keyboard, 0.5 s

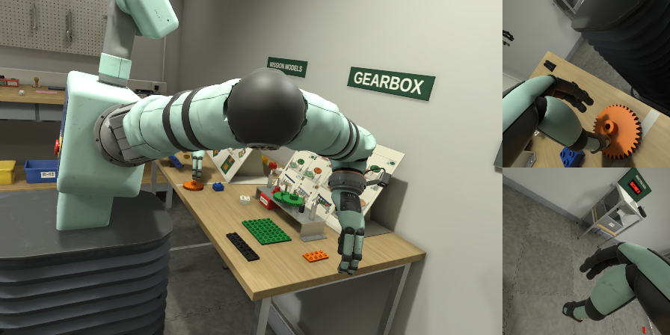R 204 305 513, 0 100 0, -12 0 -99, 46, tips 13 10 104, 20 69 105, 5 68 105. L -144 411 1138, 0 100 -1, -23 1 97, 45, tips 13 -10 105, 20 -67 106, 5 -67 106. Base. Camera 466, 4 30 95, 99 -13 0

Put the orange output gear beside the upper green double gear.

L> a4 f26 w2 x17 thumb -1 -5 0 index 0 8 0 middle 0 8 0
